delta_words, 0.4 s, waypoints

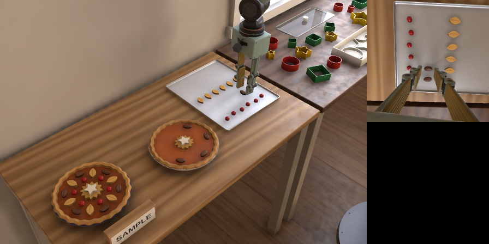R 239 954 1271, 0 100 0, -59 0 81, 43. Camera 998, 0 67 74, 100 1 0

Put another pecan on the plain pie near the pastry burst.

R down 14 tipaway 0
